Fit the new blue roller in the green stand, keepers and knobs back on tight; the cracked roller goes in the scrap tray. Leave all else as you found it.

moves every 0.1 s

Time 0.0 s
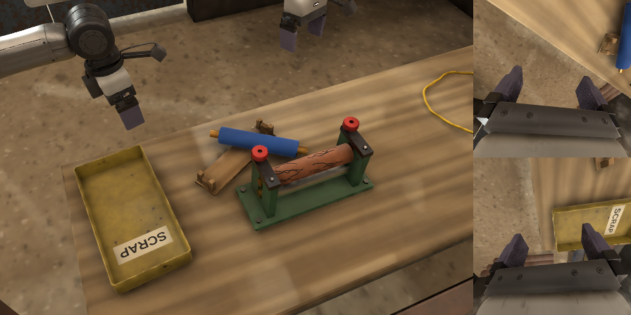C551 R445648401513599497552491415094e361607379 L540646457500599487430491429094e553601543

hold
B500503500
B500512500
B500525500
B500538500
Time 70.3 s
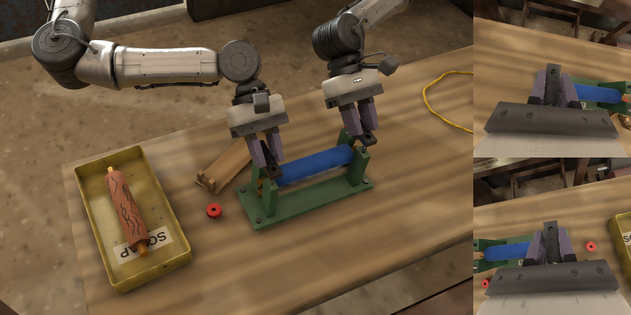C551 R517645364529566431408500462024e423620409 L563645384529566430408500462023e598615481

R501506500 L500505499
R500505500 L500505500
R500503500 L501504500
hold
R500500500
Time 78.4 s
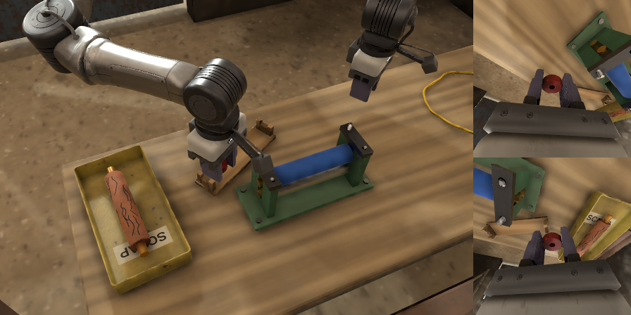C551 R495645363500600500446500416031e425607406 L567645412500600500446500416031e603609486

R525485515500480500500 L487486472500481500500
R529491517500481500500 L485491468500481500500
R531496518500481500500 L484496467499481500500
R529499517500481500500 L485500469499481500500
R522505513500482500500 L489505476499482500500
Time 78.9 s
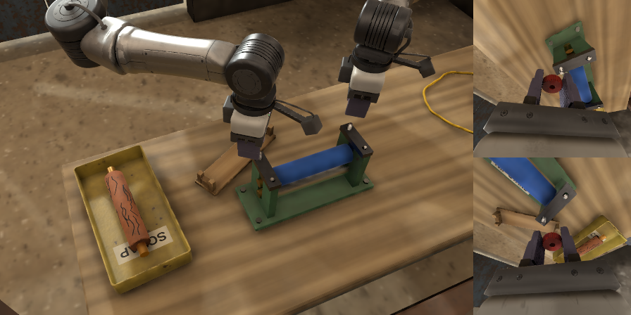C551 R509642371500600500475500403031e435604407 L561642397500600500475500403031e590607473

R514509509500483500500 L493509484500483500500
R507511505501487500500 L497511492500487500500
R504508503500487500500 L498508496500487500500
R501505500500473499500 L500505499500473500500
R500502500500456499500 L500502499500455500500e500502501
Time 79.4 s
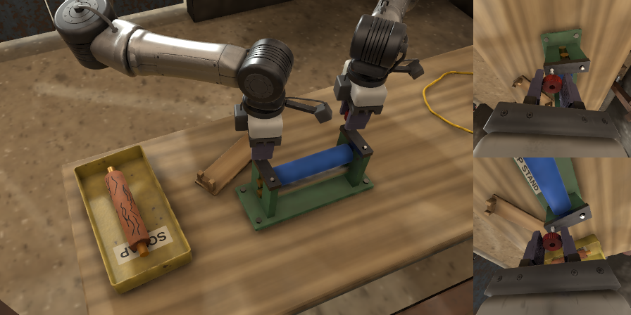C551 R513646374500600500517500401031e438606407 L559646393499600500517500401031e586609469

R499500500500447500500 L500500500500446500500
R500499500500444500500 L500499500500444499500
R501499499500443500500 L500500500500444500500
R500500499500443500500 L500500500500443500500
R500500500500444500500 L500500500500443500500e499504501
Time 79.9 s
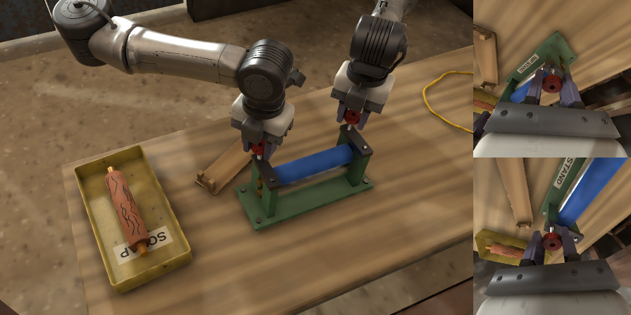C551 R513646374500600500592500461031e438604407 L559646393500600500592500462031e585611469

R500500500500444500500 L500500500500443500500
R500500500500443500500 L500500500500443500500
R500500500500443500500 L500500500500443500500
R500499500500444500500 L500500500500444500500
R500499500500447500500 L500500500500443500500e498505500
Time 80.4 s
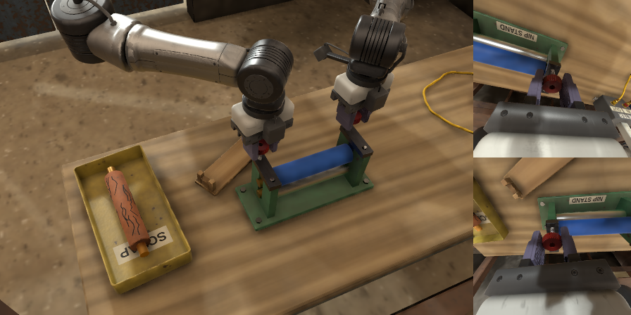C551 R513646374500600500582500557031e438602407 L559646393500600500581500558031e584615469

R500500500500466500500 L500500500500443500500
L500500500500443500500
R500500500500498500500 L500500500500444500500
L499500500500444500500e497506500
L500500500500443500500e501498500
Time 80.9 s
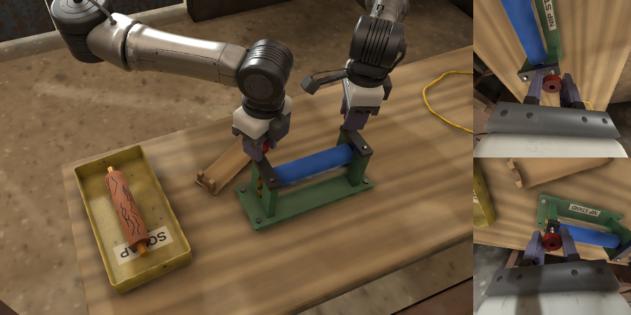C551 R513646374500600500568500573031e438602407 L558646393500600500493500600031e582618469

L501500500500447500500
R500503500 L501502500500466500500
R500505500 L499505500500486500500
R500505500 L500505500
L501503499
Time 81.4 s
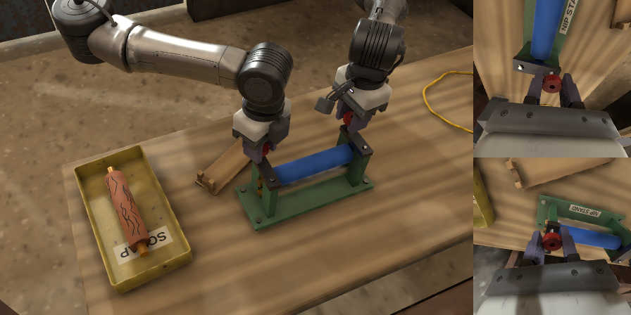C551 R513648374500600500569500573031e438603407 L559648393500600500453500588031e582619469

R501501500 L501501500
hold
R500501501 L500501501
R499501501 L499501501
L499501500
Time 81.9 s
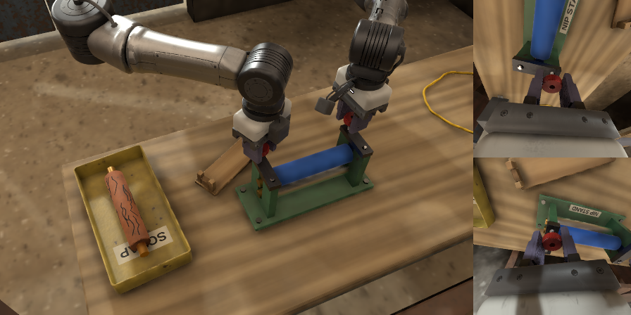C551 R513648374500600500569500573031e438603407 L559648393500600500453500589031e582619469

R499502499
R500502499 L499502499
hold
L500502500
R500500500
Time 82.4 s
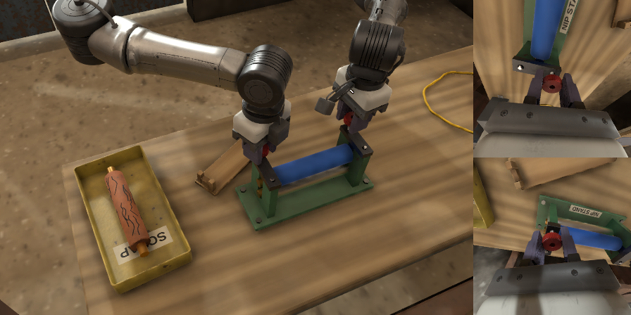C551 R513648374500600500569500573031e438603407 L559648393500600500454500589031e582619469

hold
hold
R500502500 L499502500
R500504500 L499504500e502499501
R500506500 L499506500
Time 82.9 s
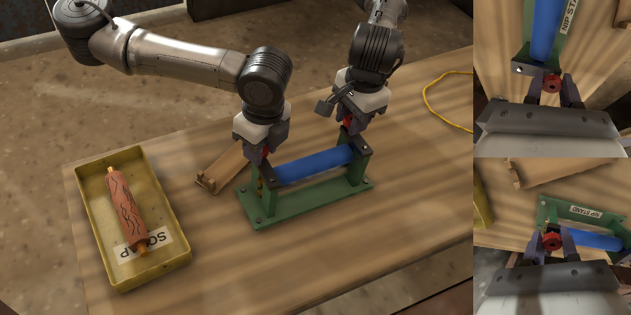C551 R513650374500600500569500573031e438604407 L559650393500600500454500589031e582619469

R500505500500503500500 L500505500500504500500
R501503500500521500500 L500503500500522500500
R501501500500542500500 L499501500500542500500
R501502500500553500500 L499501500500552500500
R501502500500555500500 L499501501500555500500
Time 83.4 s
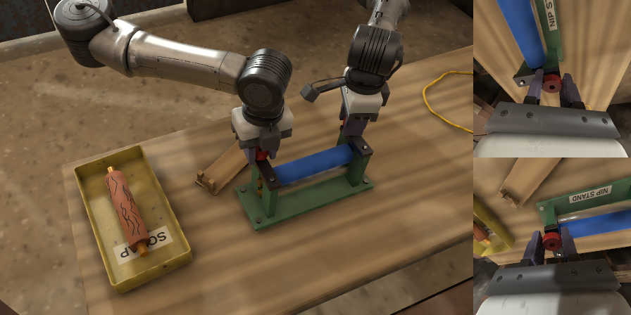C551 R513650374500600500597500523031e438605407 L559651393500600500510500599031e583618470

R501502500500555500500 L499501501500555500500e505491501
R502502500500556500500 L499501501500555500500
R501502499500556500500 L500501502500555500500
R501502499500555500500 L500501502500555500500
R501502499500555500500 L500501502500555500500
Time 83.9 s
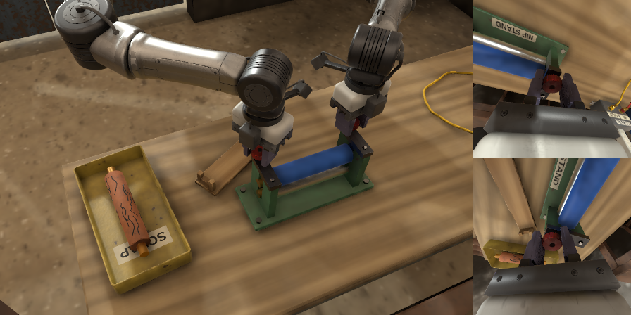C551 R513650374500600500573500432031e438606407 L559651393500600500589500547031e585615470

R501502499500556500500 L500501502500555500500
R501502499500556500500e503507501 L501501502501555500500
R501502499500555500500 L501501502501555500500
R501502499500555500500 L501501502500555500500e504492501
R501502499500556500500 L502501501500556500500
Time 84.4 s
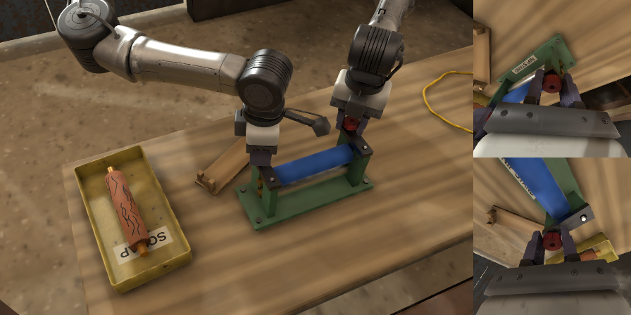C551 R513650374500600500484500401031e439608408 L559651393500600500588500452031e586612470

R501502499500556500500 L502501501501556500500
R500502499500556500500 L502501501500555499500
R500502499500556500500 L502501501500554499500
R500502499500556500500 L502501500500554499500
R500502499500555500500 L502501500500555499500e501494499
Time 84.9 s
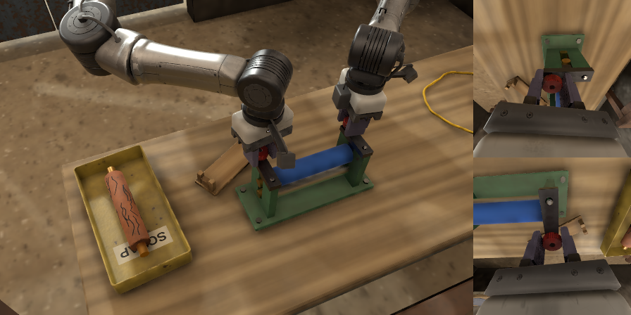C551 R513650373500600500413500450031e439610408 L559651393499600500518500402031e586610470

R500502499500555500500 L502501500500555499500
R500502500500555500500 L502501499500555500500
R500502500500556500500 L502501499500555500500
R500502500501556500500 L502501499499555499500
R500502500501553500510e503510503 L502501499499551499510e502495499
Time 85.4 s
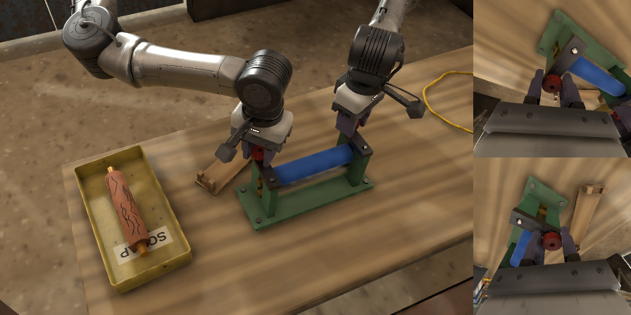C551 R513650373500600500410500545031e439613409 L559651393500600500428500431031e587608470

R501502500500538500508 L501501499500536500508
R501502500500520500500 L501501499500519500500
hold
R500501500500497500500 L501500499500497500500
R500500500500476500500 L500500500500476500500
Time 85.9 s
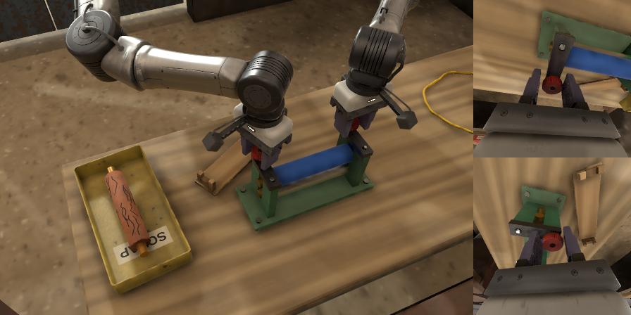C551 R513651374500600500428500569039e440615409 L559651392500600500411500455039e587607469

R499499500500456500500 L500500500500455500500
R500499500500445500500 L500500500500444500500
R500500500500442500500 L500500500500443500500e500501500
R501500500500442500500 L500500500500443499500
R500500500500442500500 L500500500500442499500
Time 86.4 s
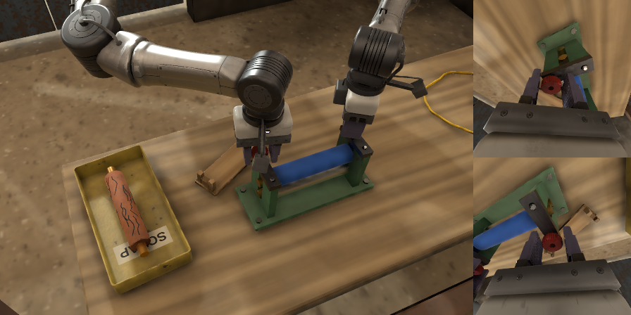C551 R513651373500600500402500478039e439612408 L559651393500600500489500401039e586608469

R500500500500442500500 L499500500500442500500
R500500500500442500500 L499500501500442500500
R500500500500442500500 L500500501500442500500e500503501
R500500500500442500500 L500500500500442500500
R500500500500443500500 L500500500500442500500
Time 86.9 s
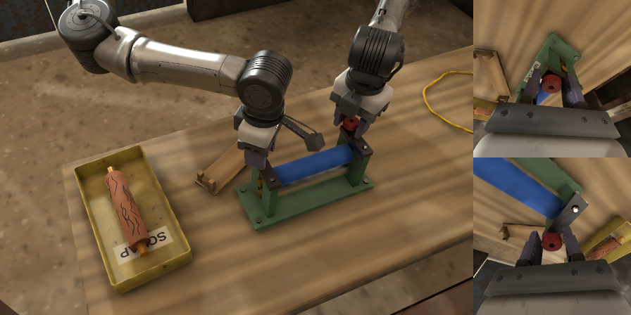C551 R513651373500600500470500405039e439609408 L559651393500600500580500440039e586611470

R500500500500443500500 L500501500500442500500
R500500500500442500500 L500500500500442500500e499504500
R500500500500442500500 L500500500500442500500
R500500500500442500500 L500499500500443500500
R500500500500442500500 L500500500500443500500
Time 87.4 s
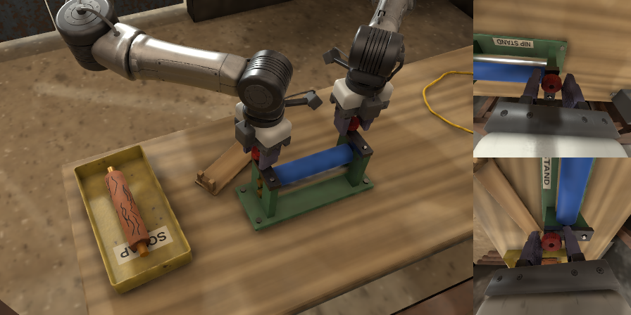C551 R513651374500600500567500426039e438607407 L559651393500600500592500538039e585614470

R500500500500442500500 L499501500500442500500
R500500500500443500500 L500501500500442500500e498505500
R500500500500443500500 L500500500500442500500
R500500500500442500500 L501500500500442500500
R500500500500442500500 L500501501500442500500
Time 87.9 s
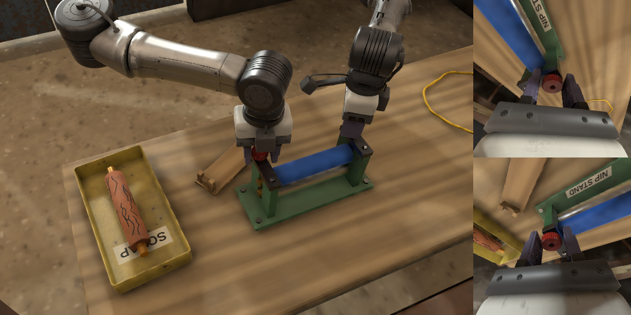C551 R513651374500600500598500519039e438605407 L559651393500600500514500599039e583617470

R500500500500442500461 L499500501500443500461e498506500
R500500500500442500500 L499500500500443500500
R500500500500446500500 L500500499500446500500
R500500500500465500500 L500500500500465500500
L500500500500486499500
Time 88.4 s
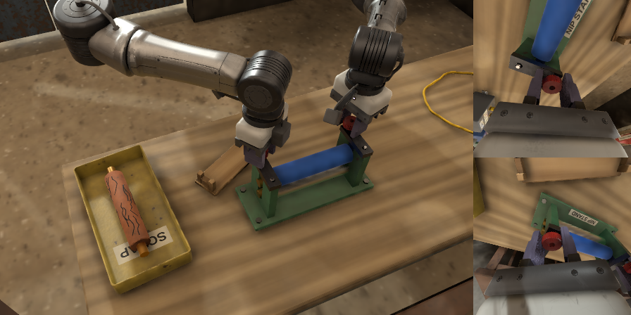C551 R513651374500600500552500585031e438604407 L559651393500600500437500578031e582621470

hold
R500500500500500500500
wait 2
R500500500500522500500 L500500500500522500500
R500500500500543500500 L500500500500544500500
R500500500500554500500 L500500500500554500500e505490501
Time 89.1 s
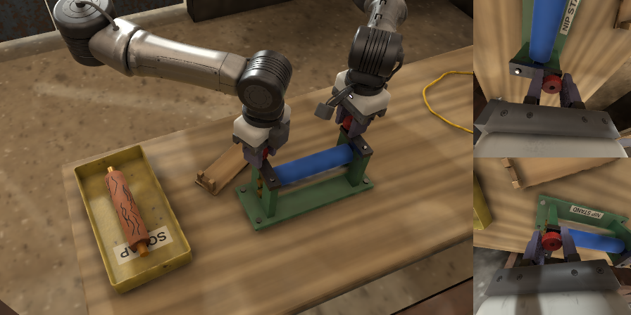C551 R513651374500600500575500566031e438604407 L559651393500600500462500593031e582620470

R500500501500554500500e502505500 L500500500500554500500
R500500501500555500500 L500500500500554500500
R500500501500554500500 L500500500500554500500
R501500501501554500500 L500500500500555500500
R501500501501555500500 L500500500500555500500
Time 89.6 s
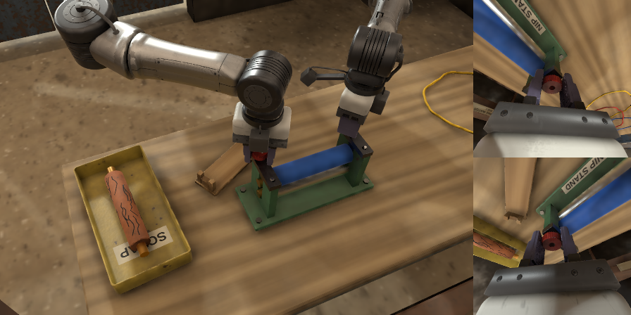C551 R513651373500600500597500476031e438606407 L559651393500600500555500583031e584616470

R501500501500555500500 L500500500500554500500e503493500
R501500501500554500500 L500500500500554500500
R501500501500554500500 L500500500500555500500
R501500500500555500500 L500500500500555500500
R501500500500555500500 L500500500500555500500e503492500
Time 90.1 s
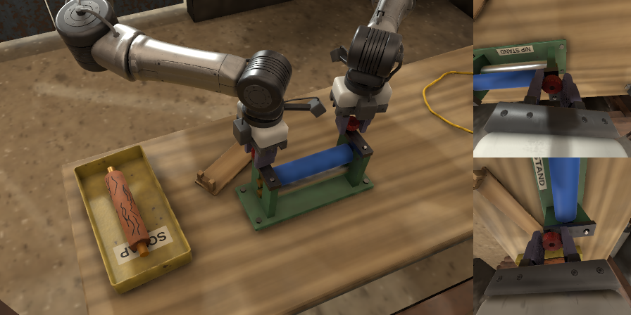C551 R513651374500600500543500410031e438607408 L559651393500600500599500510031e585613470

R501500500500554500500 L500500500500555500500
R502500500500554500500 L500500500500554500500
R502500500500555500500 L500500500500554500500
R502500500500555500500 L500500500500555500500
R501500499500555500500 L500500500500555500500
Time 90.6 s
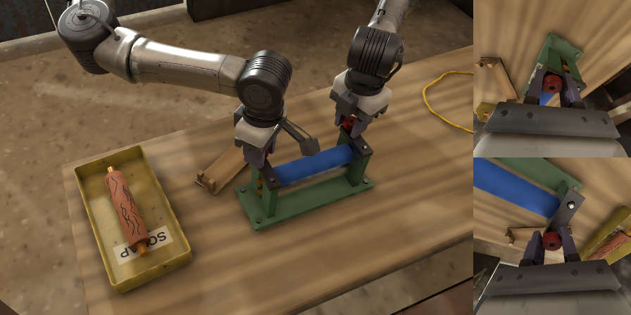C551 R513651374500600500440500420031e439609408 L559651393500600500556500417031e586611470

R501500499500554500500 L500500500500554500500e501494499
R501500499500554500500e502507502 L500500500500555500500
R501500499500555500500 L500500500500555500500
R501500499500555500500 L500500500500555500500
R501500499500555500500 L500500500500554500500
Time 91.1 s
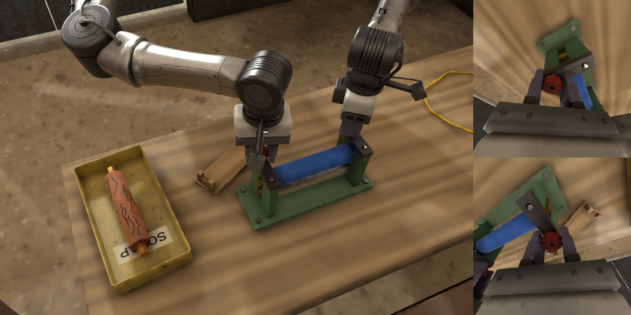C551 R513651374500600500400500495031e439612409 L559651393500600500472500404031e587608470

R501500499500554500500 L500500500500554500500
R501500499500555500500 L500500500500555500500e501495500
R500500499500555500500 L500500500500555500500
R500500499500554500500 L500500500500554500500
R500500499500551500510 L500500500500551500510
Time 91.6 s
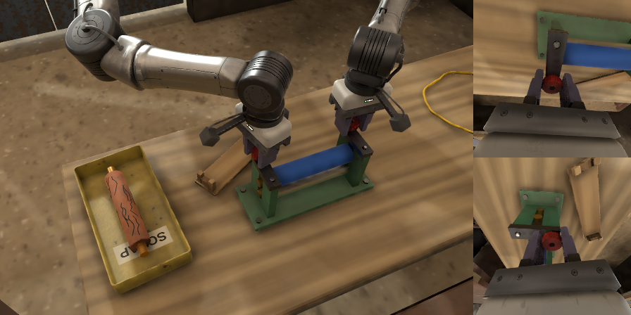C551 R513651374500600500448500585031e440615409 L559651393500600500402500479031e587607470

R500500499500537500508 L500500500500537500508
R500500500500520500500 L500500500500520500500
hold
R500500500500497500500 L500500500500497500500
R500500500500477500500 L501500500500477500500e501499501
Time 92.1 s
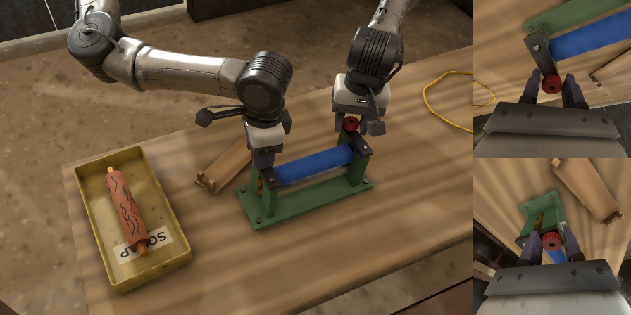C551 R513651374500600500479500598039e440616410 L559651393500600500401500513039e587606470

R500500500500457500500 L501500500500457500500
R500500500500447500500 L500499500500447500500
R500500500500445500500 L499500500500445500500e500500500
R500500500500445500500 L499500500500445500500
R500500500500445500500 L500500500500445500500
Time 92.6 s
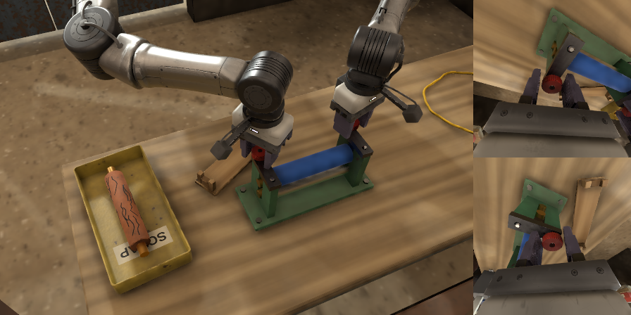C551 R513651374500600500411500546039e440613409 L559651393500600500427500432039e587607470

R500500500500445500500 L500500500500445500500
R500500500500445500500 L500500500500445500500
R500500500500445500500 L500500500500445500500
R500500500500445499500 L500501500501445500500
R500500500500445499500e499499500 L500500500501445500500e499502499
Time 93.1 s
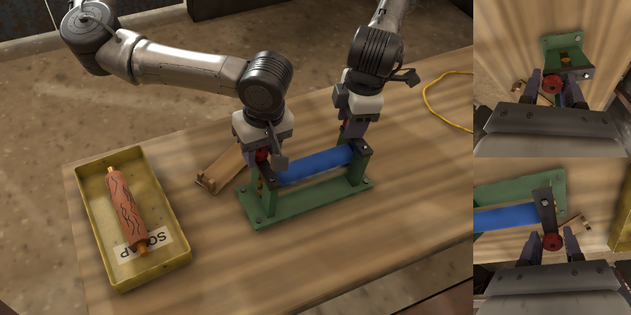C551 R513651374500600500413500451039e439610408 L559651393500600500517500401039e586610470

R500500500500445500500 L500500500500445500500
R500500500500445500500 L501499500500445500500
R500499500500445500500 L501500500500445500500
R500500500500445500500 L500500500500444500500e499504500
R500500500500445500500 L499501500500445500500
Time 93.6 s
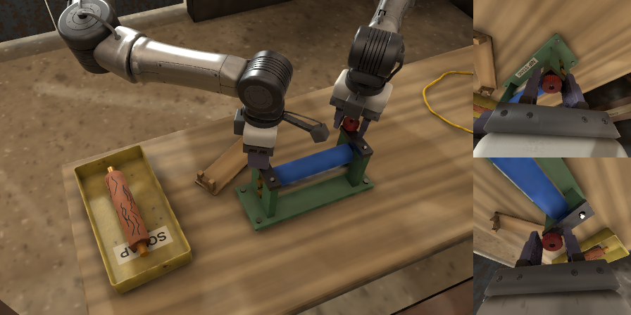C551 R513651374500600500492500400039e439609408 L559651393500600500592500460039e586612470

R500500500500445500500 L500500500500445500500
R500500500500445500500 L500500500500445500500
R500500500500445500500 L500500500500445500500e499503500
R500500500500445500500 L499500500500445500500
R500500500500445500500 L500500500500445500500
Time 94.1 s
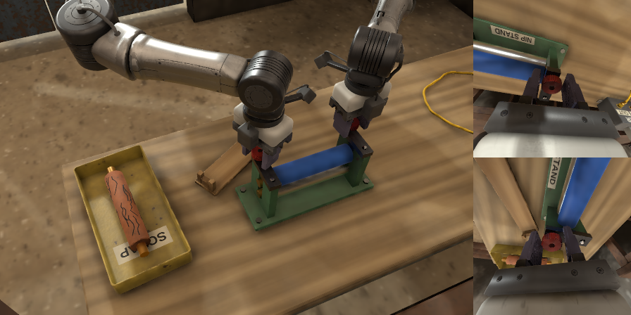C551 R513651374500600500579500439039e439606407 L559651393500600500584500555039e585614470

R500500500500445500500 L500500500500445500500
R500499500500445500500 L500500500500445500500
R500500500500445500500 L500500500500445500500e498505500
R500500499500445500500 L500501500500445500500
R500500500500445500461 L500500500500445500461
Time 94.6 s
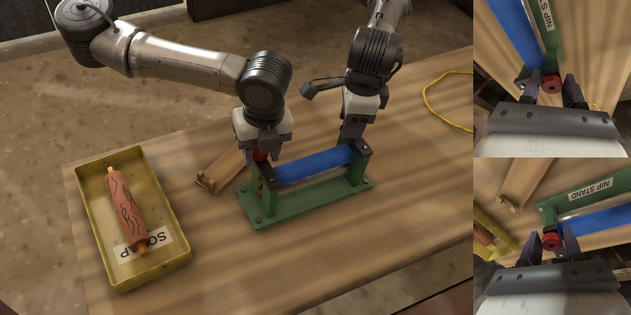C551 R513651374500600500595500533039e438605407 L559651393500600500500500600039e583618470

R500500500500445500500 L500500500500445500500
R500500500500448500500 L500500500500448500500e497505500
R500500500500467500500 L500500500500467500500
R500500500500487500500 L500500500500487500500
hold
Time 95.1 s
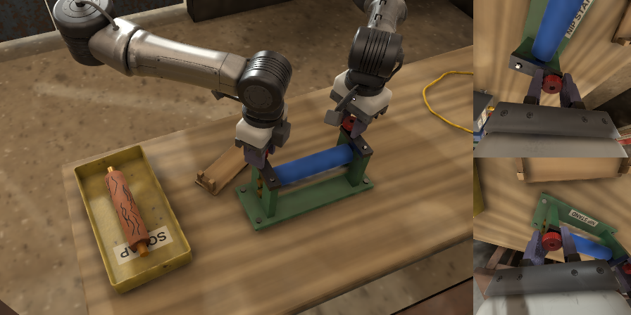C551 R513651374500600500552500585031e438604407 L559651393500600500436500577031e582620470

hold
hold
hold
R500500500500522500500 L500500500500522500500
R500500500501543500500 L500500500500544500500
R500500500501554500500 L500500500500554500500
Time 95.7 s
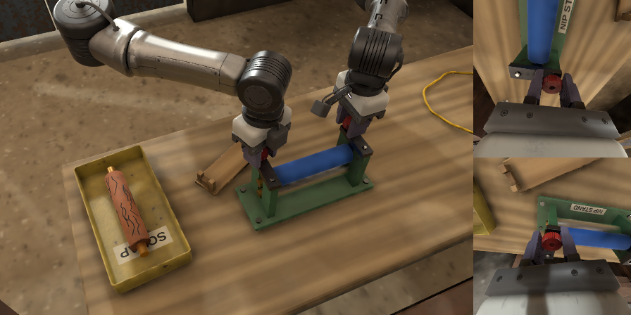C551 R513651374500600500581500559031e438604407 L559651393500600500471500596031e582619470

R500500500500554500500 L500500500500554500500
R500500500500555500500 L500500500500555500500e505491501
R501500500501555500500 L500500500500555500500
R501500500500555500500 L500500500500554500500
R501500500500554500500e502506501 L500500500500554500500
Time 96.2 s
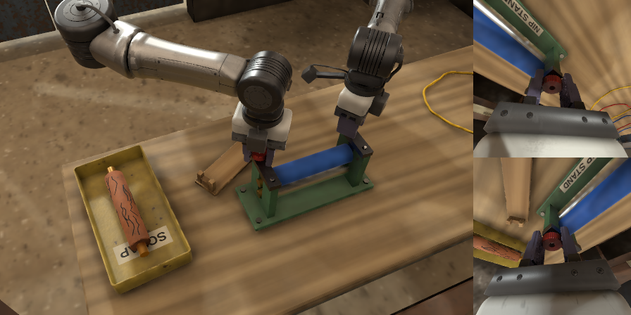C551 R513651374500600500594500466031e438605407 L559651393500600500563500578031e584616470

R501500500500554500500 L500500500500555500500
R501500500500555500500 L500500500500555500500
R501500500500555500500 L500500500500554500500
R501500500500554500500 L500500500500555500500e503492500
R501500500500554500500 L500500500500555500500
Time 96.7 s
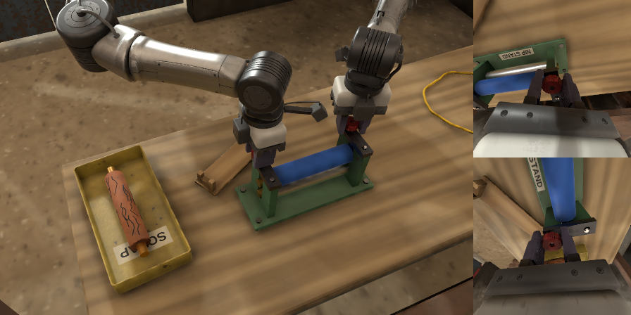C551 R513651374500600500524500403031e438608408 L559652393500600500600500491031e585613470

R501500500500555500500 L500500500500555500500
R501500500500555500500 L500500500500554500500
R501500500500554500500 L500500500500554500500
R501500500500554500500 L500500500500555500500
R501500500500555500500 L500500500500555500500e502493500
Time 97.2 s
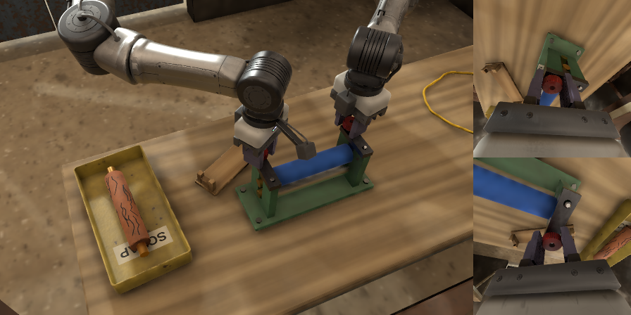C551 R513651374500600500433500426031e439610408 L559652393500600500548500412031e586611470

R501500500500555500500 L500500500500555500500
R501500499500555500500 L501500500500554500500
R501500499500554500500 L501500500500554500500
R501500499500555500500 L500500500500555500500
R501500499500555500500 L500500500500555500500
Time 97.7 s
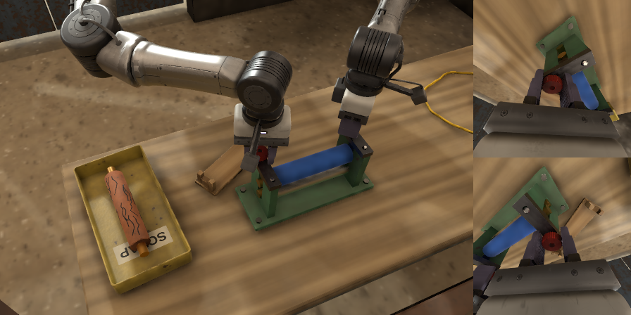C551 R513651374500600500400500504031e439612408 L559652393500600500463500407031e587608470

R501500499500555500500e503509502 L500500500500555500500e501494500
R501500499500554500500 L500500500500554500500
R500500499500554500500 L501500500500554500500
R500500499500555500500 L500500500500555500500
R500500499500552500510 L500500500500552500510
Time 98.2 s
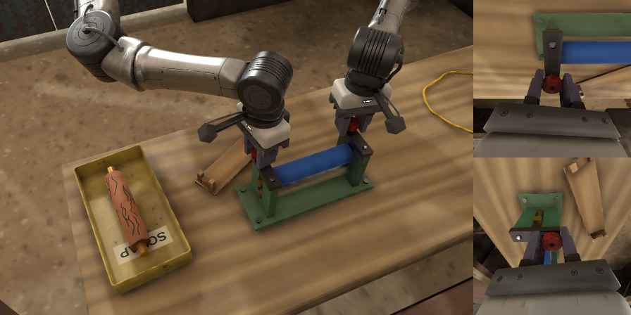C551 R513651374500600500456500590031e440616409 L559652393500600500401500489031e587607470

R500500500500537500508 L500500500500537500508
R500500500500520500500 L500500500500519500500
hold
R500500500500496500500 L500500500500497500500
R500500500500476500500 L500499500500477500500e500497499
